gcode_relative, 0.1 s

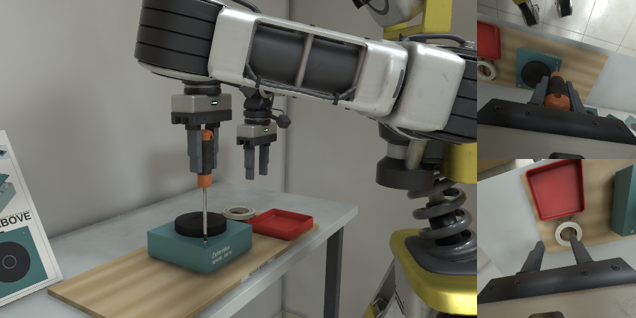R 308 -295 134, 0 0 -100, 46 89 0, 51. L 375 6 216, 0 1 -100, 43 90 0, 33. Base. Camera 220 721 368, 13 -97 -19, -99 -13 0

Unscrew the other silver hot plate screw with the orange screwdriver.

T2 G91 G1 X0.0 Y0.5 Z0.0 A0.3 B0.0 C12.3 S23.0
